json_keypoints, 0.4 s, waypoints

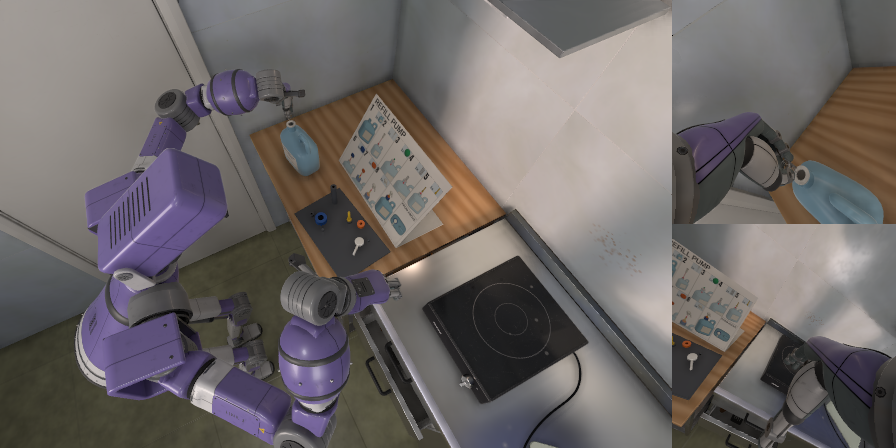R 490 -248 1157, 0 0 -100, 100 0 0, 96, tips 15 -12 123, 21 106 124, 4 106 125, -13 107 122. L 548 449 1030, 0 -1 -100, -34 -94 1, 8, tips 15 -35 124, 24 -58 125, 6 -57 125, -10 -42 59. Base. Camera 385 -422 1870, 15 44 -88, 92 -40 -5
{"right": {"points": [490.4, -248.0, 1276.9, 432.5, -248.1, 1156.8, 548.5, -248.0, 1157.0], "thumb": [14.9, -12.0, 123.1], "index": [21.1, 105.6, 124.2], "middle": [3.9, 106.3, 125.3], "ring": [-12.5, 106.7, 121.6]}, "left": {"points": [548.3, 449.8, 1150.5, 543.5, 435.9, 1030.5, 553.2, 462.3, 1030.4], "thumb": [15.1, -34.6, 124.1], "index": [23.6, -58.3, 125.2], "middle": [6.1, -57.1, 125.0], "ring": [-10.1, -42.2, 59.2]}, "base": [0.0, 0.0, 0.000]}

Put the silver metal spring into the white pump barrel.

{"right": {"points": [490.3, -247.9, 1276.9, 432.4, -248.0, 1156.9, 548.4, -247.9, 1157.0]}, "left": {"points": [548.1, 451.8, 1148.5, 545.3, 442.4, 1028.5, 552.0, 461.2, 1028.5], "thumb": [15.4, -39.6, 122.9], "index": [23.2, -55.5, 124.3], "middle": [6.0, -54.2, 123.6], "ring": [-10.1, -42.2, 59.1]}, "base": [0.1, 0.1, 0.000]}
